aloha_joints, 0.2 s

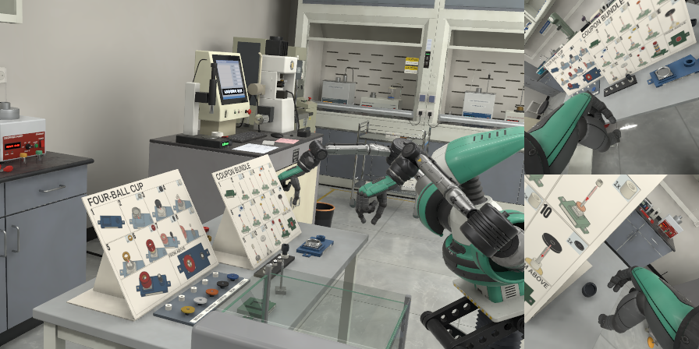R joints -2 118 23 92 96 -57 35, 611 -447 88, -1 0 -100, 95 -30 -1, 52, tips 15 13 125, 24 81 126, 6 80 125, -10 40 67, -21 39 60. L joints 137 47 -77 121 90 -92 64, 462 78 176, 1 1 -100, -98 21 -1, 5, tips 16 -31 124, 16 -59 124, 6 -43 74, -10 -40 66, -21 -39 59. Torso joints 104. Base. Camera 969 1603 612, -13 -97 -20, -99 11 7
[2.393, 0.822, -1.347, 2.117, 1.574, -1.605, 1.113, 0.05, 0.016, -0.031, 0.124, 0.016, -0.059, 0.124, 0.006, -0.043, 0.074, -0.010, -0.040, 0.066, -0.021, -0.039, 0.059, -0.034, 2.065, 0.394, 1.597, 1.678, -1.000, 0.619, 0.55, 0.015, 0.013, 0.125, 0.024, 0.081, 0.126, 0.006, 0.080, 0.125, -0.010, 0.040, 0.067, -0.021, 0.039, 0.060, 0.104, 0.000, 0.000, 0.000]

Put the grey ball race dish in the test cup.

[2.387, 0.838, -1.346, 2.131, 1.574, -1.604, 1.109, 0.10, 0.015, -0.029, 0.125, 0.015, -0.064, 0.126, 0.006, -0.043, 0.074, -0.010, -0.040, 0.066, -0.021, -0.039, 0.060, -0.162, 2.093, 0.456, 1.537, 1.741, -0.900, 0.504, 0.54, 0.015, 0.012, 0.125, 0.024, 0.081, 0.126, 0.006, 0.080, 0.125, -0.010, 0.041, 0.066, -0.020, 0.039, 0.060, 0.104, 0.000, 0.000, 0.000]
